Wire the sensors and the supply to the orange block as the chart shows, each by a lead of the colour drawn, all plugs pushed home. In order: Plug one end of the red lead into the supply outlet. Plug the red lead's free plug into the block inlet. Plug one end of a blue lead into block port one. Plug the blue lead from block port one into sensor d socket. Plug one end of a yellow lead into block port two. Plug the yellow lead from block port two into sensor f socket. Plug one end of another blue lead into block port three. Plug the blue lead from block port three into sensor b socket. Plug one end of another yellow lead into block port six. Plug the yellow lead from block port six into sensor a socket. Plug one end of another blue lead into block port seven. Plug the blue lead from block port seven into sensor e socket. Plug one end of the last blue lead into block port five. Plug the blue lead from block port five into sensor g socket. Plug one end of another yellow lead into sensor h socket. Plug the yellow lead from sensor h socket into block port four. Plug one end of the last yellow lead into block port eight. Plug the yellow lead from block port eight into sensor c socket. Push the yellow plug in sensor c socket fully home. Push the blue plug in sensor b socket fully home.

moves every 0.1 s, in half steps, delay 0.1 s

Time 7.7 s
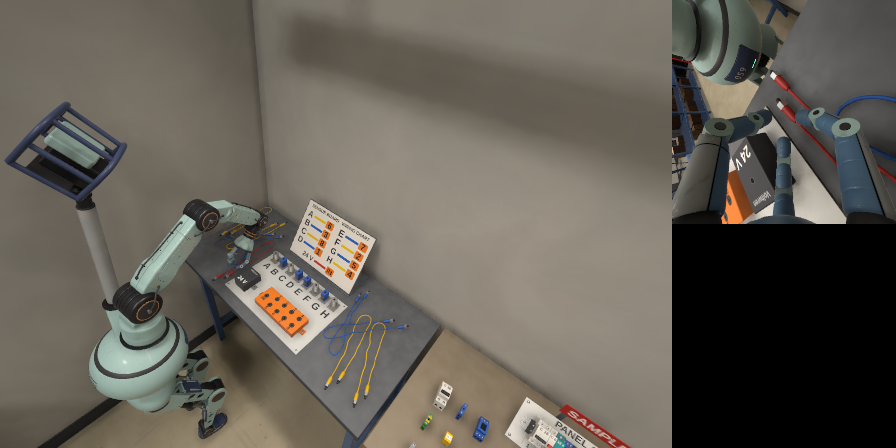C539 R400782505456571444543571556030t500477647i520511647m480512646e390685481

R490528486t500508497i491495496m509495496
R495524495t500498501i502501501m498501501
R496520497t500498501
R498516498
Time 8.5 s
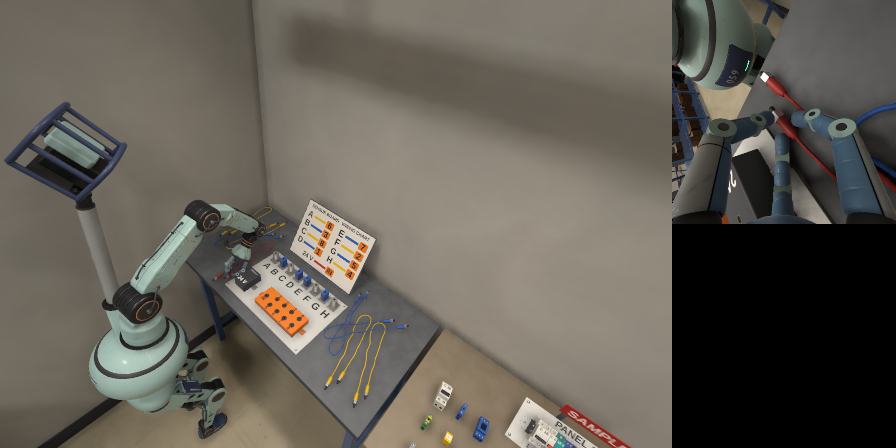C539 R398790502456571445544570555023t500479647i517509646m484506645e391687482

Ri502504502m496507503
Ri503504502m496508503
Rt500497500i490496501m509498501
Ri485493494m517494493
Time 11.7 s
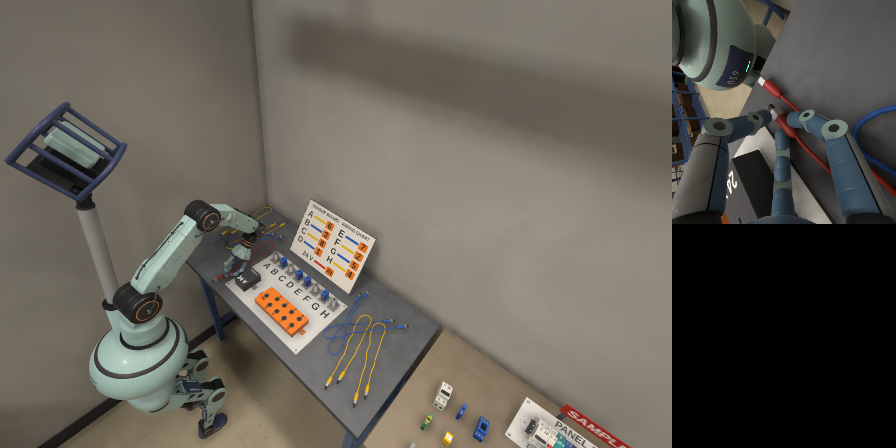C539 R398788501455571445544571555018t500475647i514505646m489504646e391686481

R504446503
R511424506508494501500
R518404512518486503500
R526394515528480505500
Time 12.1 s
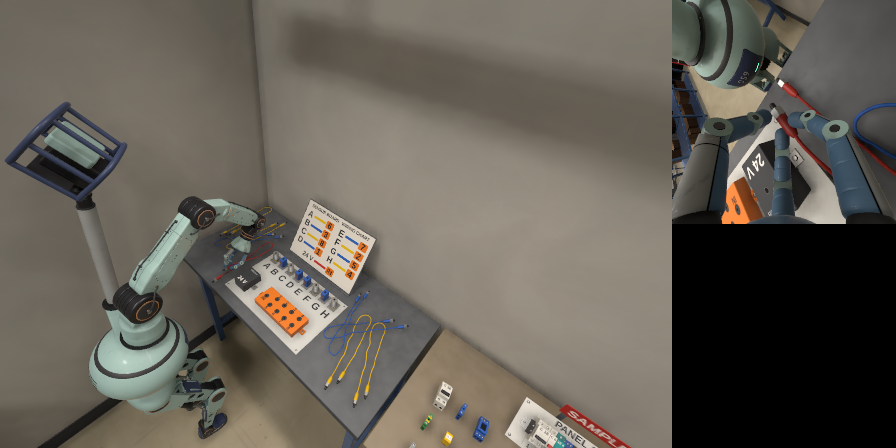C539 R400772503458574448540567562018t500475647i514506647m490503646e387677475

R532392516533476506500
R538398515537470507500
R543410512544468506500
R545430508548466507500
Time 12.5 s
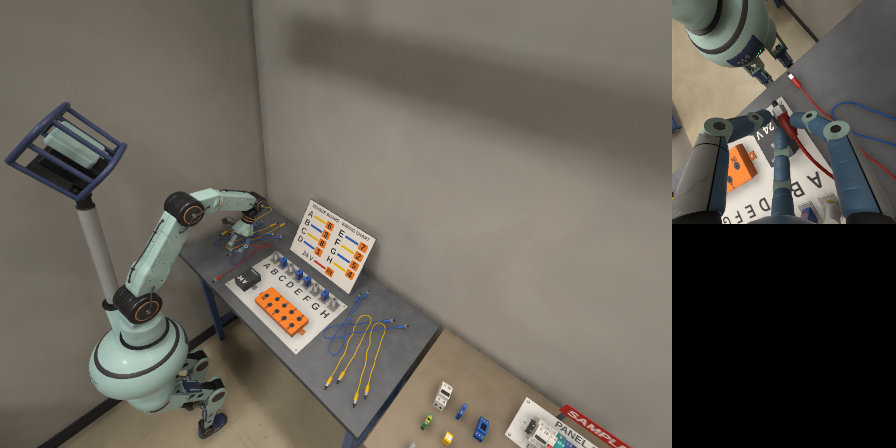C539 R408750507463585463521546586018t500475647i514508647m491502645e383665464

R548452503549462509500
R547474497551462509500
R546488492551462508500
R541494485551462508500
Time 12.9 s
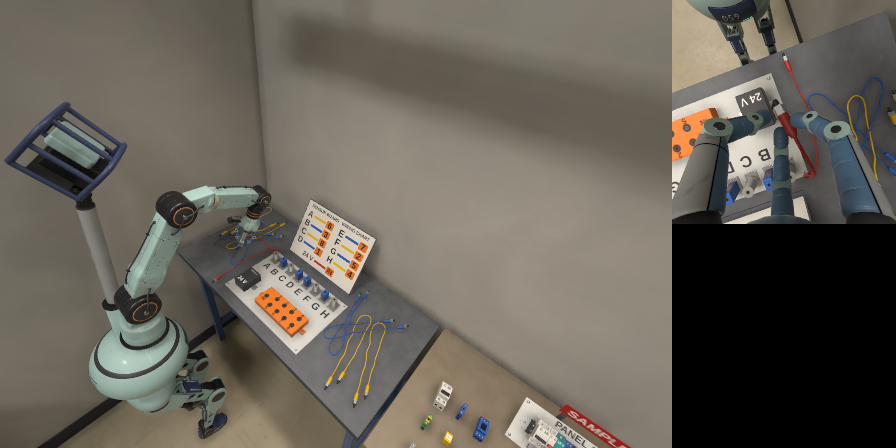C539 R419743507464593487492510599018t500475647i514509647m491501645e383660455

R538498481551462508500
R533504476551462508500
R527508473551462508500
R522514471551464508500
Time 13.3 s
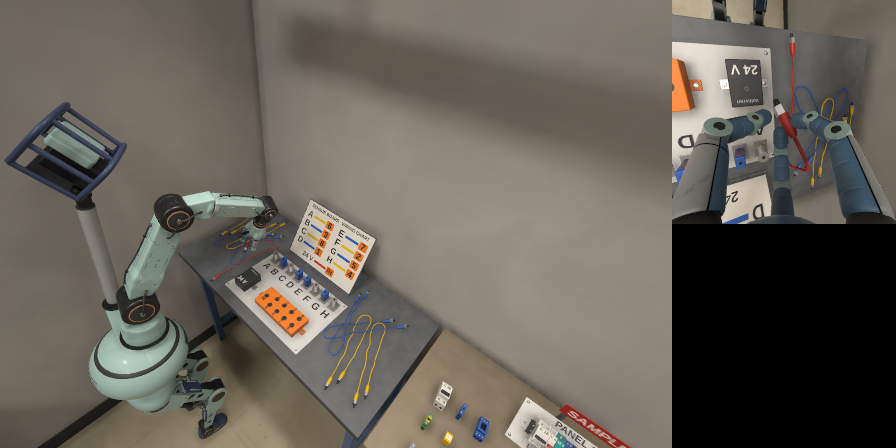C539 R426743503458590512465471589018t500475647i514509647m491500645e385658448

R516522468550464507500
R507534465550464507500
R499546463550464507500
R496554467548464507500
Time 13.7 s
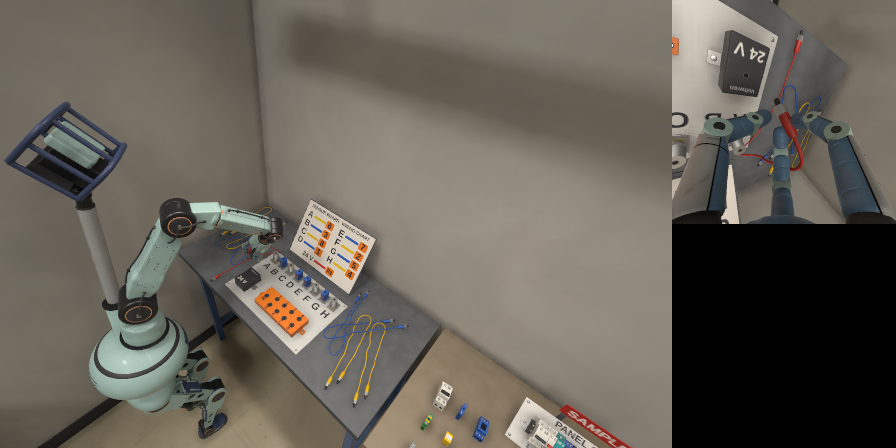C539 R427750496447578532447440560018t500475647i514510647m491500645e391660444

R493560470544468506500
R495560481528480503500
R498552489
R497540495
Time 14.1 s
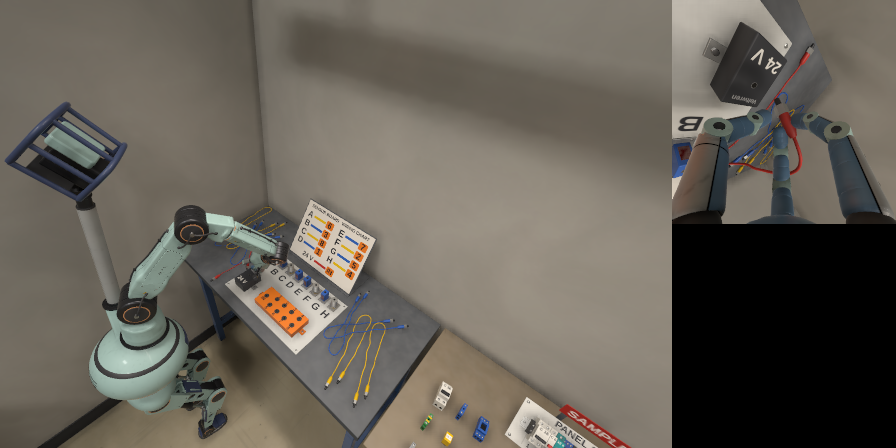C539 R426761492439569539442428537018t500475647i514510647m492500645e399665443

R498528500
hold
R500504500
hold
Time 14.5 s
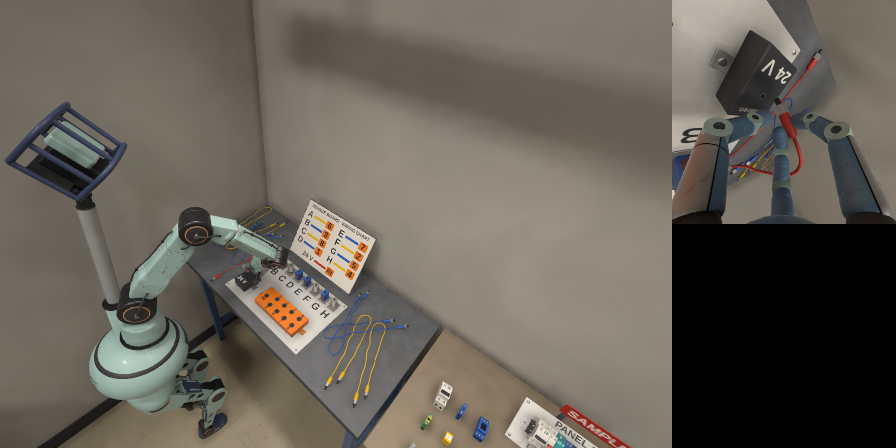C539 R426766491439569538441428537018t500475647i514510647m492500645e401667444

hold
hold
R500488500
R500476500498500502500
R500468500483504505500
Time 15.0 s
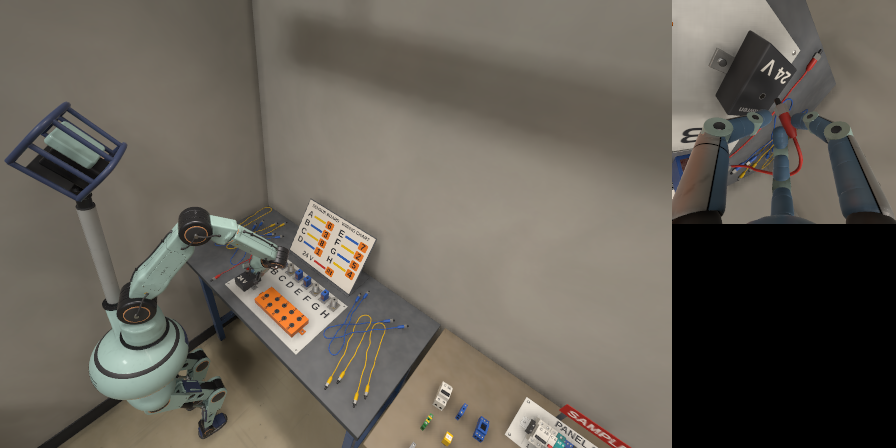C539 R426765491439569538441428537018t500475647i514510647m492500645e400666444

R500460502468508508500
R499456504453514510500
R499456504442518507500
R497456504436520502500
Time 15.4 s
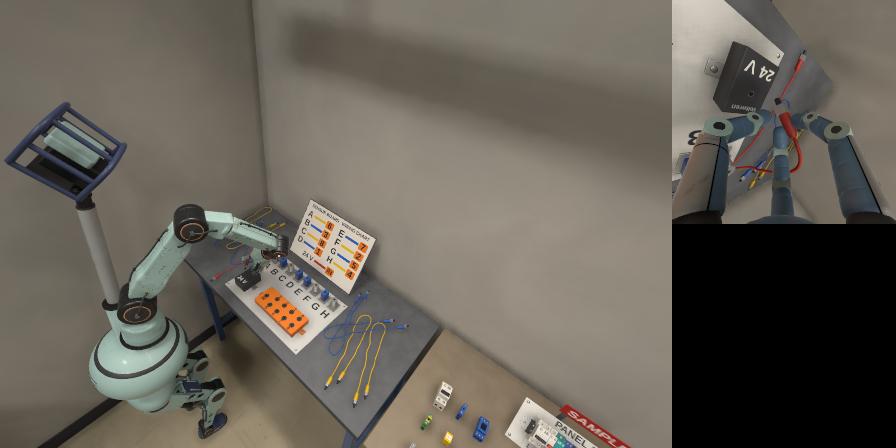C539 R426756491438575523449439561018t500475647i514510647m492500645e396665447

R497458504437520499500
R497464504436522494500
R497470504437524488500
R495474503438526482500
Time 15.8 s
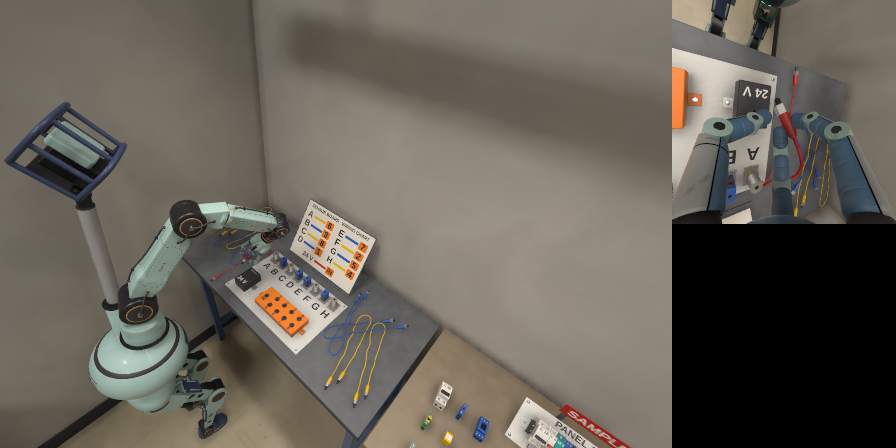C539 R426747491442581495461478589018t500475647i514510647m492500645e393665452

R495480503441526477500
R495486503445526469500
R493490503448526464500
R493494503451526458500
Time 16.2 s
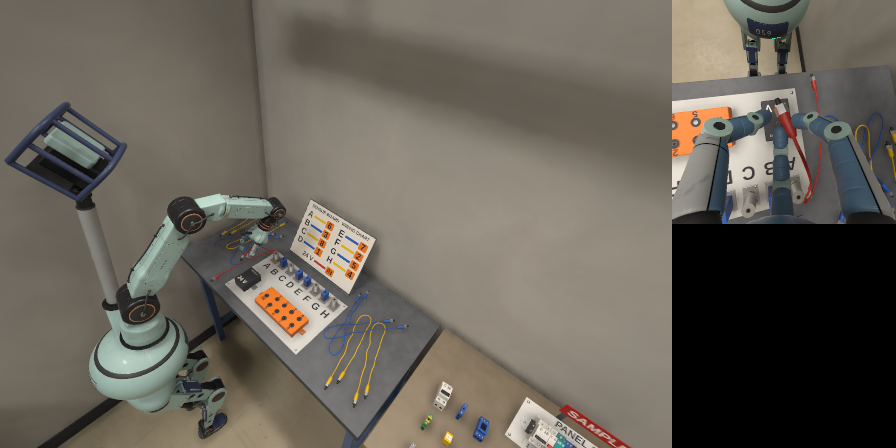C539 R425743491456584469481525595018t500475647i514510647m492500645e389665457

R493498503456524453500
R494500501463524446500
R492500501470526444500
R492500501476526441500
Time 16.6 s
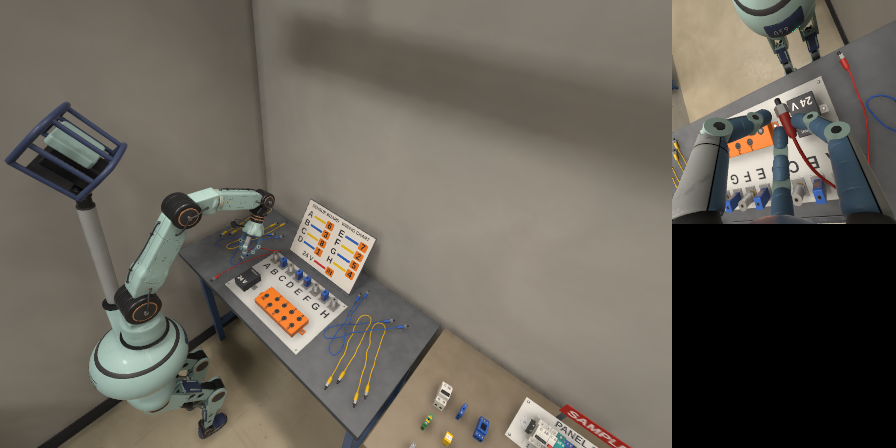C539 R424743491480584449514554583018t500475647i514510647m492500645e382663460

R492500501481524437500
R492502499490522435500
R492504499498520435500
R492504499506520436500
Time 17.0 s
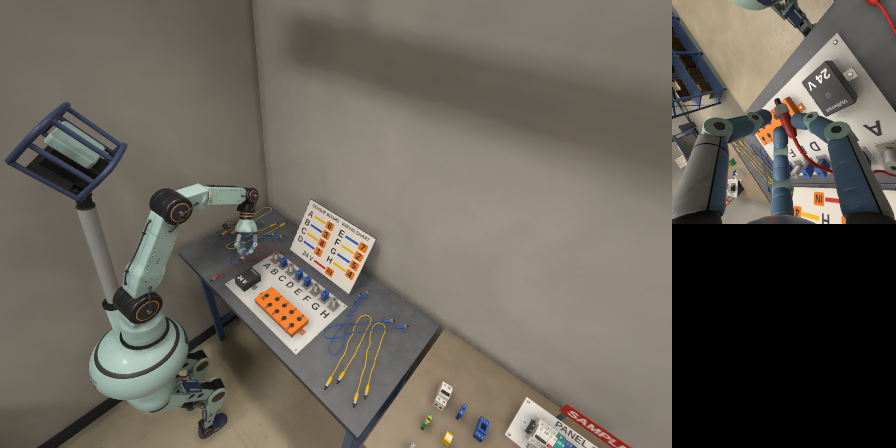C539 R424743490510581442553545571018t500475647i514510647m492500645e374658458

R494508499514520437500
R494514499522518439500
R492518497527516440500
R492522497533514445500
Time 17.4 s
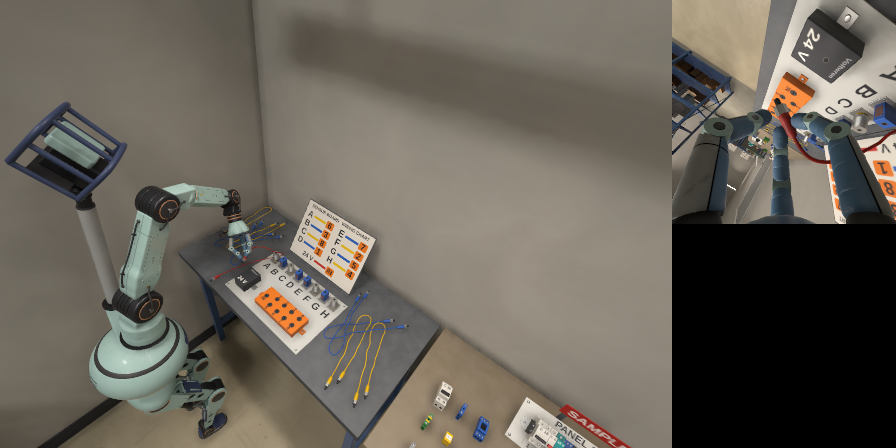C539 R423745490536576446574511566018t500475647i514510647m492500645e369655455

R494528497538512450500
R496534497545510455500
R497538495550510460500
R495542495553508467500
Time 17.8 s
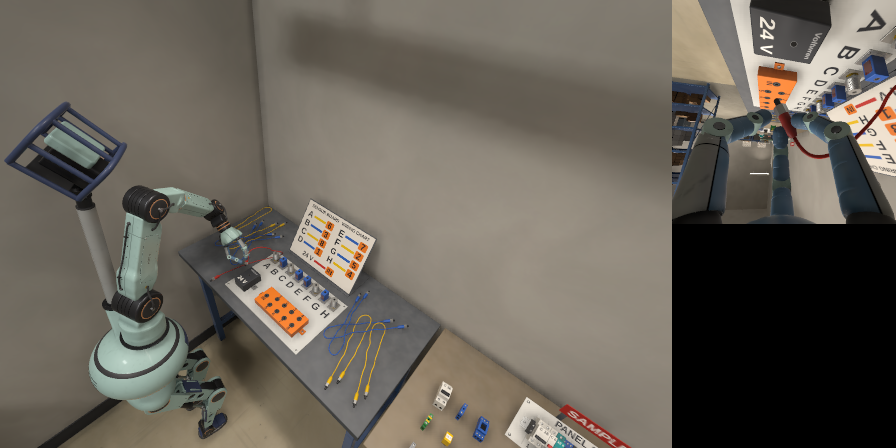C539 R423752490562570466575459552018t500475647i514510647m492500645e363651448

R497544495550506473500
R499548496533504486500
R498550500515502495500
R500540500
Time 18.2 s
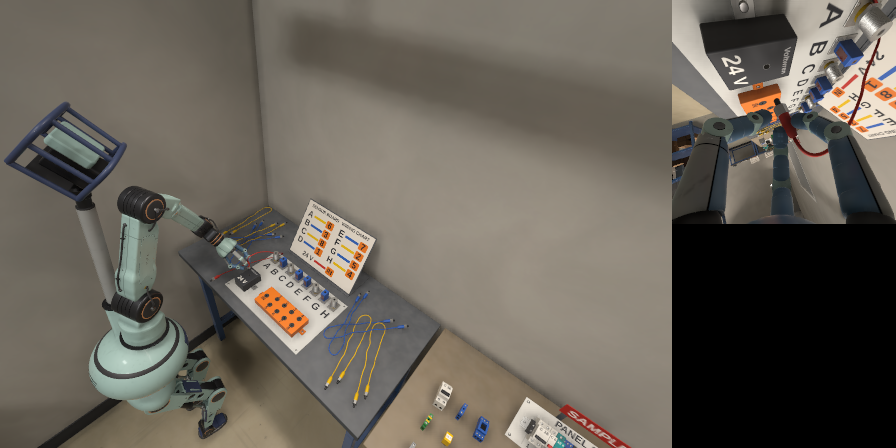C539 R422762490573567484568435533018t500475647i514510647m492500645e363651450

R500528500
R500514498
hold
R500500500
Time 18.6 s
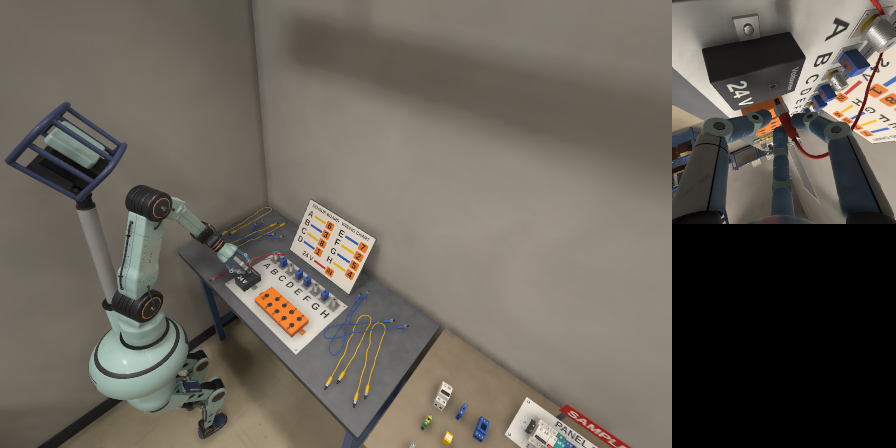C539 R422767490573567484568434533018t500475647i514510647m492500645e365653453

hold
hold
R497504504502500498500
R493508507
R490510508
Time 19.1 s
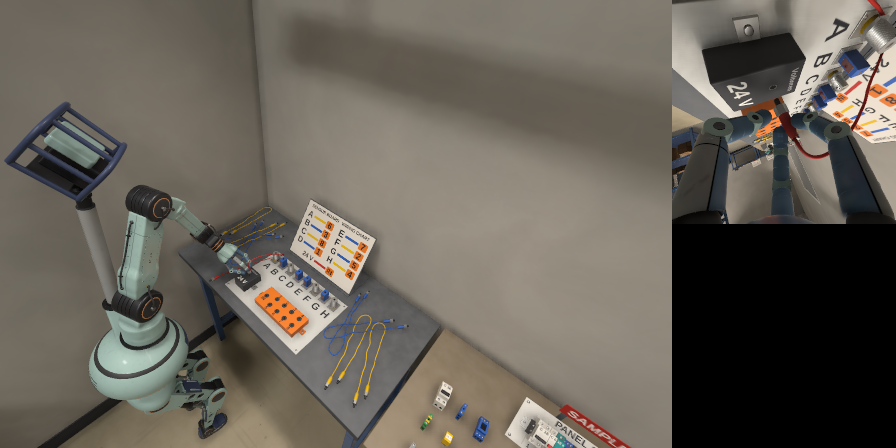C539 R422768491573567485567433532018t500475647i514510647m492500645e365653454

R492508509502500498500
R495508505
R498510500
R502508498
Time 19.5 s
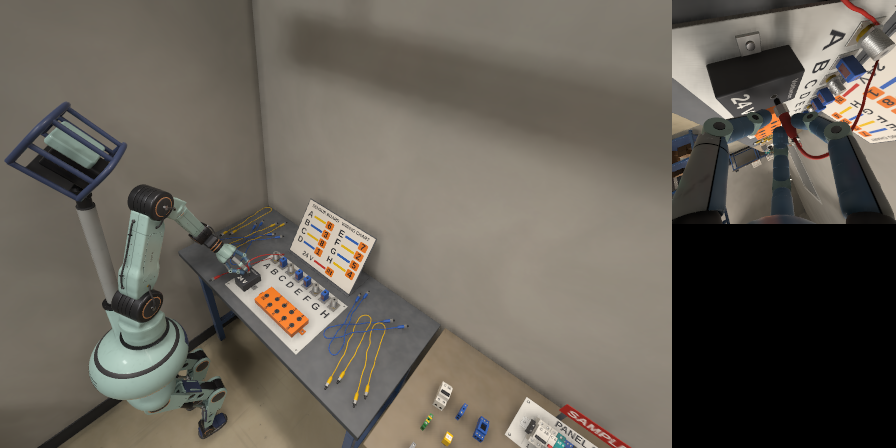C539 R420769492574566486567433532018t500475647i514510647m492500645e364654456

R507506497
R507506497
R505506497
R502506498
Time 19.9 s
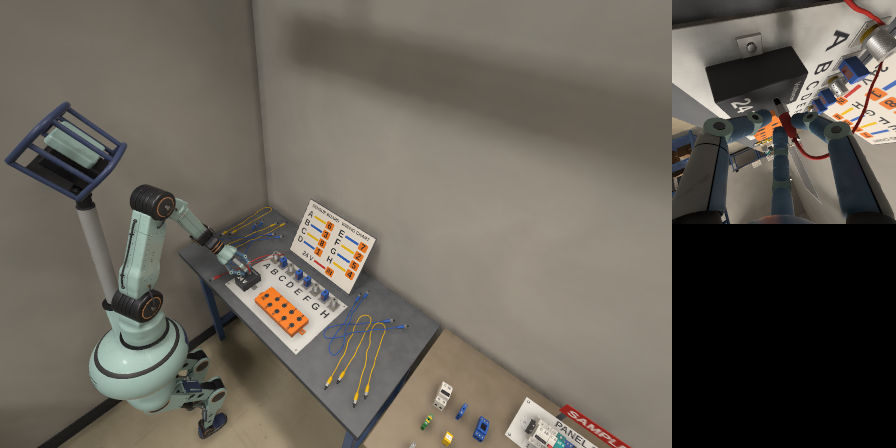C539 R421771492574566486567433532017t500475647i514510647m492500645e365655457

R498506500
hold
hold
hold
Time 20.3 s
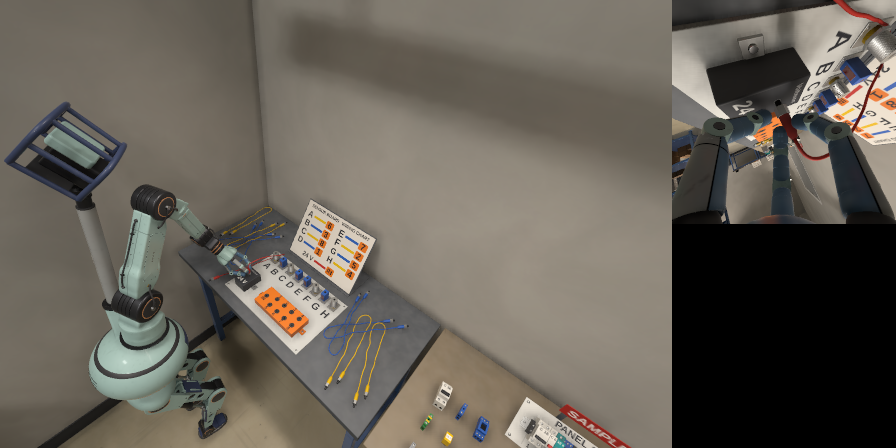C539 R421772491574566486567432532017t500475647i513511647m492500644e366655458

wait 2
R500504502
R497508504
R498510502
R500510502
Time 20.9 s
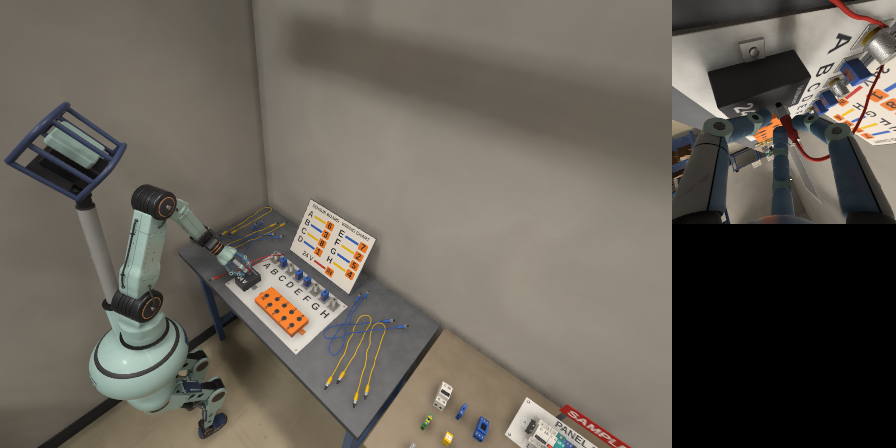C539 R421773492574566486567432531018t500475647i512513647m492500644e366656459

R500508502
hold
R500504500
hold
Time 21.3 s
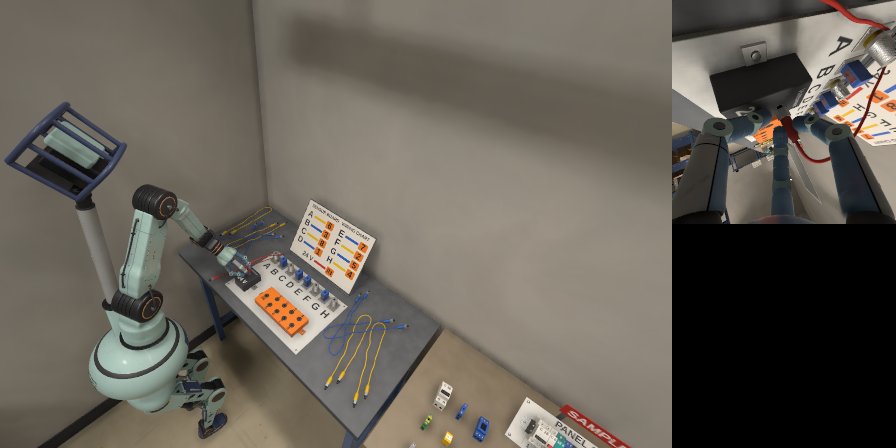C539 R421773492574566486567432532018t500475647i512513647m492500644e366656459

hold
hold
R502502500500500502500i493494496m507500497
R502498500501500508500i498498499m503500499
R504498499505500527500t500499500i501501500m499501500
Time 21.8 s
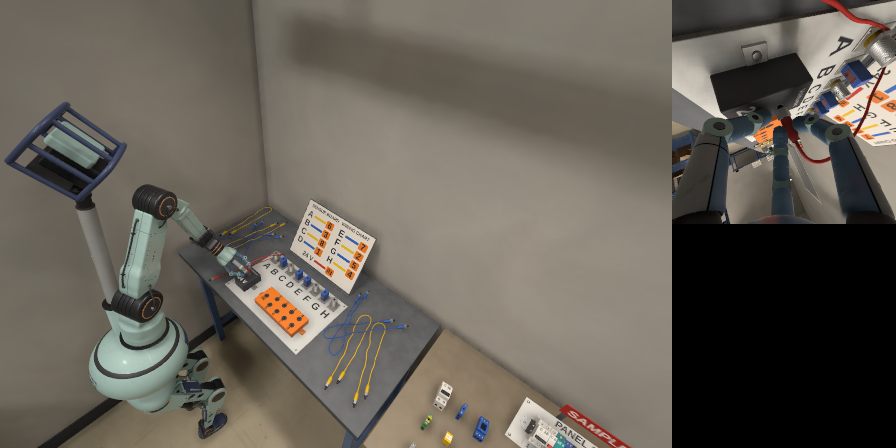C539 R421773492573567486567433532018t500475647i512513647m492499644e366655458

R504496499508500546500t500496500i503502500m497503500
R506494499512500557500t500495500i504502500m495504500
R510494502513500561500t500499500
R513494505513502561500t500503500
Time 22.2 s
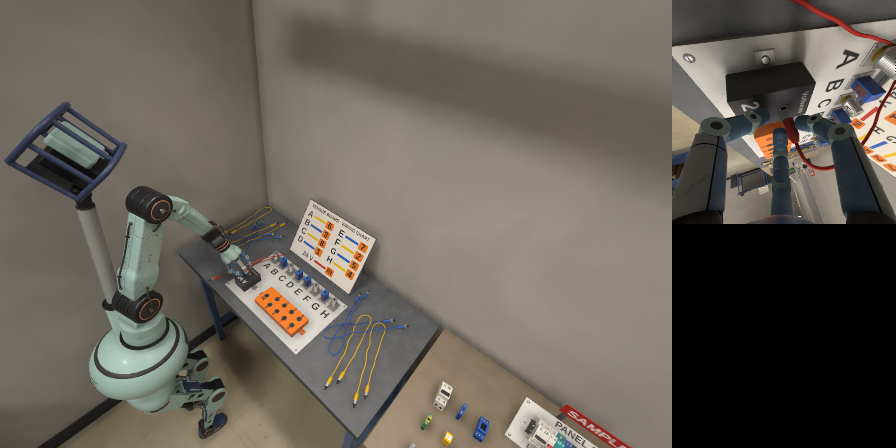C539 R421773491546588490586458528025t500471647i515516647m488502644e367651447

R517494505515500562500i505501500m492506501
R517496505513500553500
R511498506509500538500
R505500505506498521500i502498500m497504501
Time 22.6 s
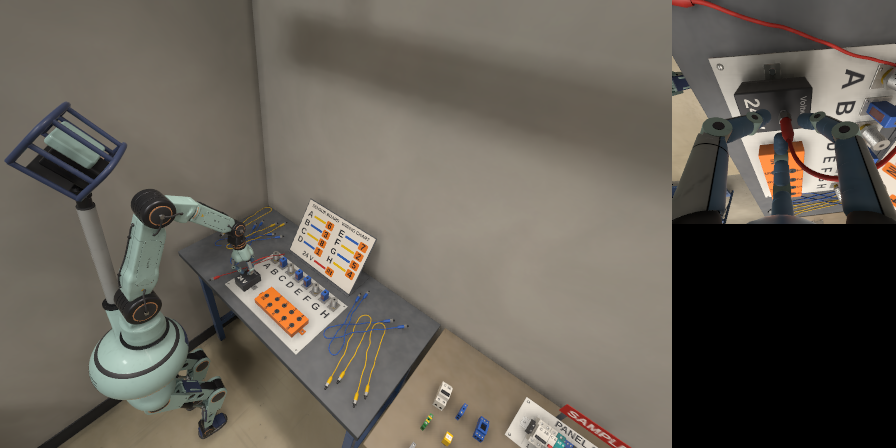C539 R423772492510600498596491526030t500475647i519516647m482506645e373652446

Ri501497500m498504501
R498500500500500502500
R498502500i500498500m499502501
Rm499502501
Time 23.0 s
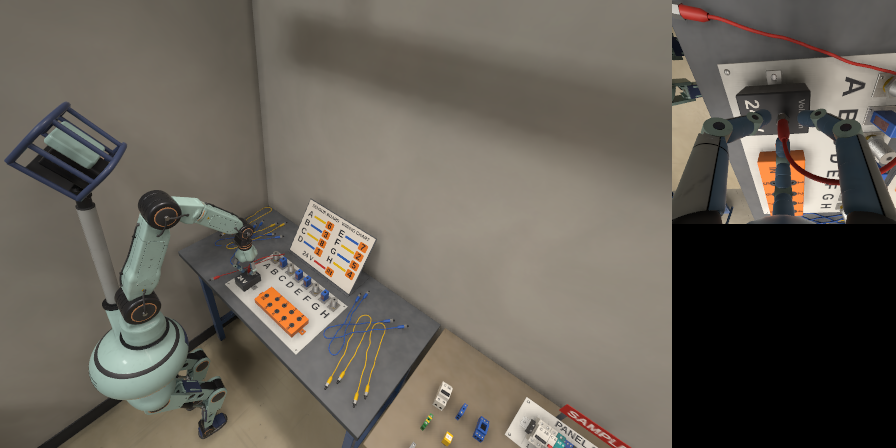C539 R423772493500600500597500526033t500475647i521514647m479511646e376654447

hold
Ri500499499
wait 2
R501498496t500506500i496497500m505497500
R501498494
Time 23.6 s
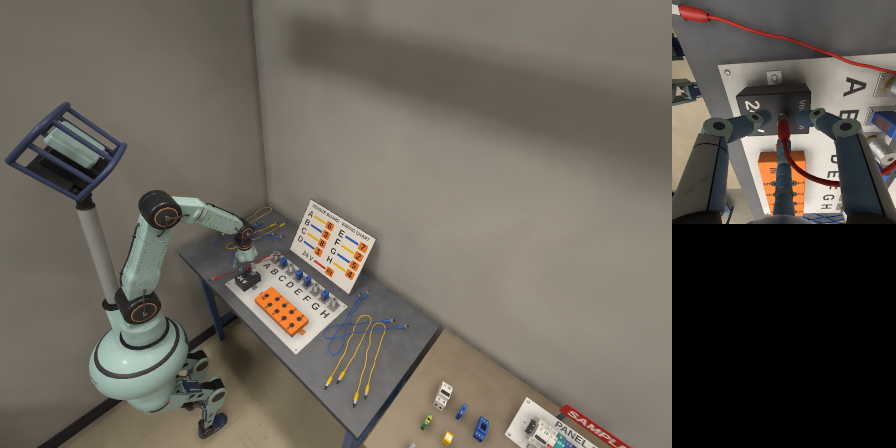C539 R424772493500600500597500526032t500476647i520512646m479512647e376654446

Rt500506500m505497500
Rt500506500i496498500m505497500
R500502500t500505500i496498500m505497500
Rt500506500i496498500m505497500
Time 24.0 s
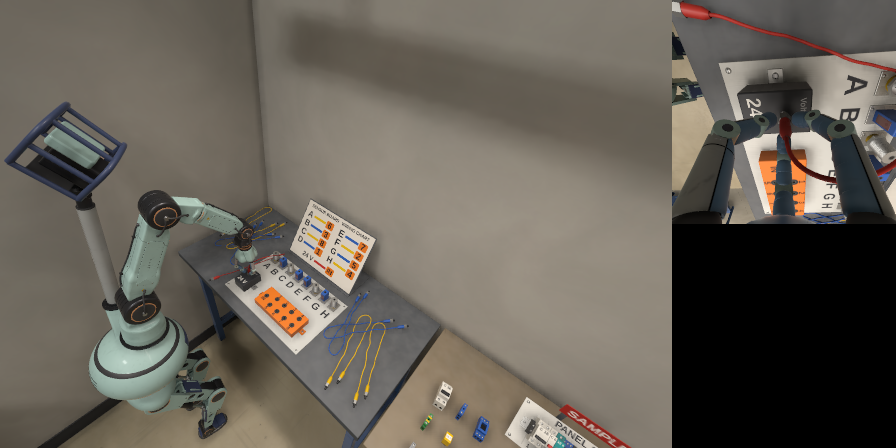C539 R424772492500600500597500526017t500484647i515509647m486508647e376654446

R500502500t500506500i496497500m505497500
R500502500t500506500i496497500m505497500
R498506500501500494500t500501500i498499500m501500499
R496510499500500488500t500512493i484491490m517490489
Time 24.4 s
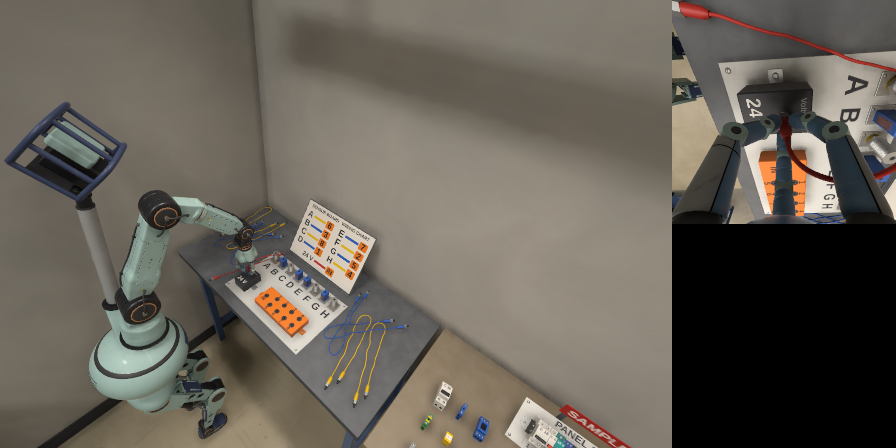C539 R424773492502600500597498526011t500488648i513507647m488507648e375653446

R494514501t500524483i470483476m531482474
R496516501t500532476i462478463m538478462
R500518498500500500500t500530477m537478463
R503520496t500529478m537479464
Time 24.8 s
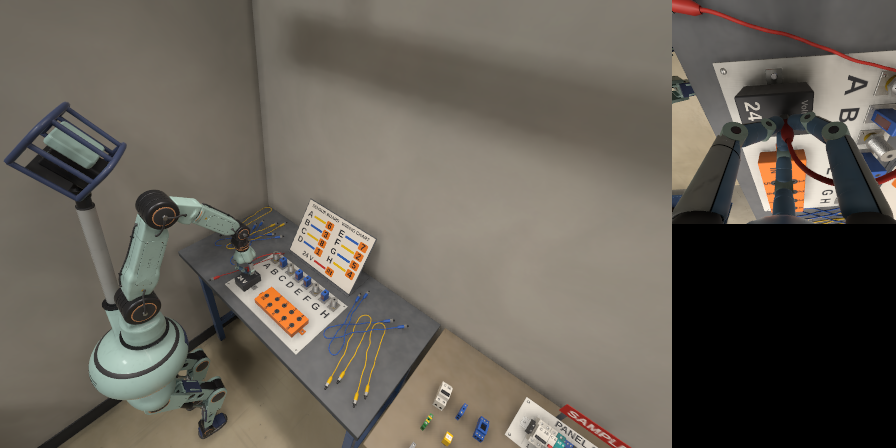C539 R423774492506600501596494526006t500491645i512507646m490505645e374653446

R500520498i463479465m537480466
R498520500m537479465
R500516502
hold
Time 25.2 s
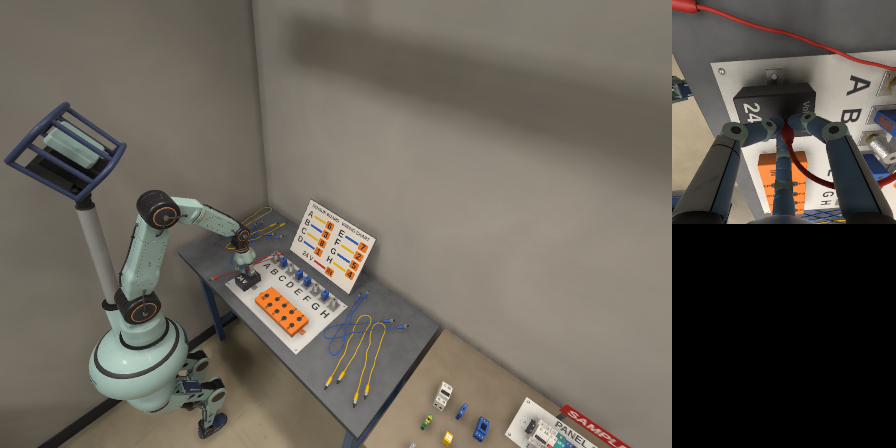C539 R423775492506600501596494526006t500492645i511507646m490505645e375653447

R500512500
R502510500
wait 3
R500506502t500516491i479487486m521488486
R500502502t500501500i499500500m501500500
Rt500498500i502501500m499501500
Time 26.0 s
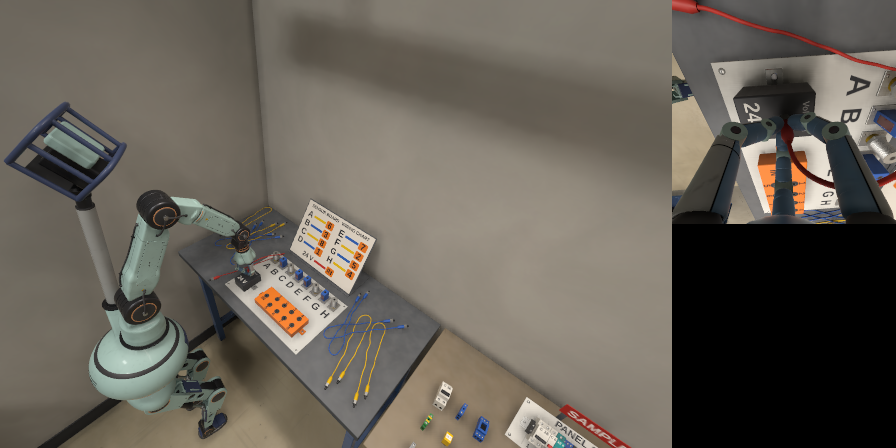C539 R423775492506600501596494526008t500490646i512507646m489506646e375653446

R500502500t500496500i503502500m497502500
R500498500t500491500i506503500m494503500
R500492500t500490500i507504500m493504500
R500476500i504502500m495503500
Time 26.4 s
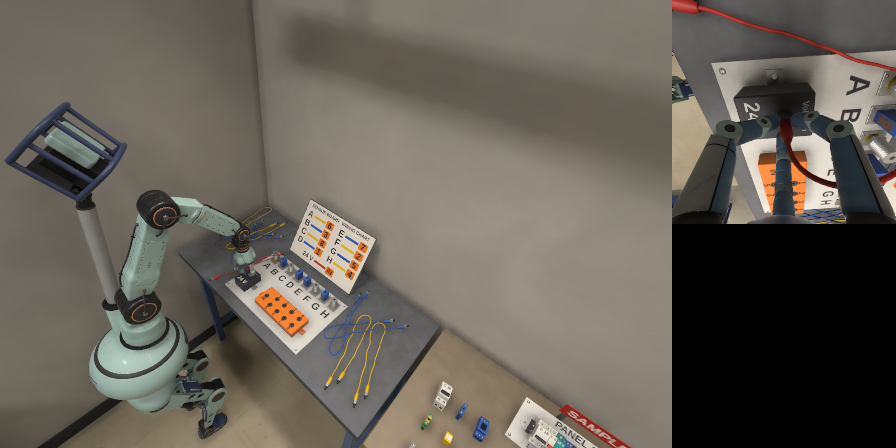C539 R423774492506600500596495526022t500482646i517511646m484509646e374653446

R500458500t500497501
R500432500
R500410502m500501501
R498396502497498504500
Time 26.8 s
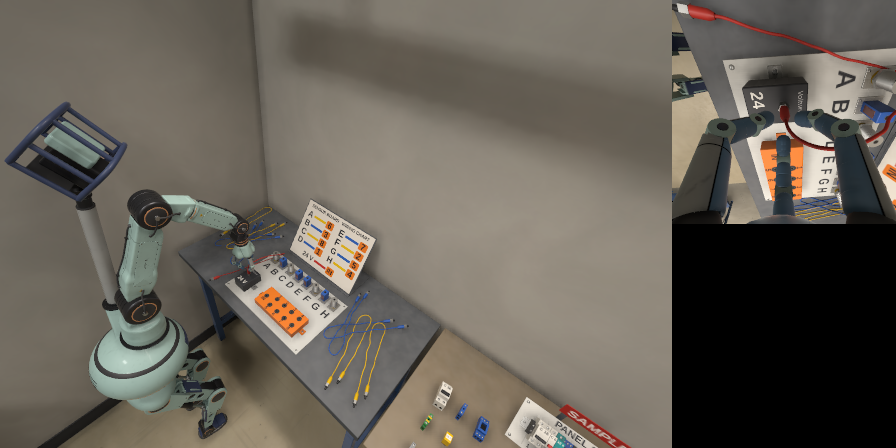C539 R423760492506600501596494526027t500479647i519511646m481510646e368649440

R489396502494496509500
R466426510485492526500
R440466517476484542500
R421494522472480552500
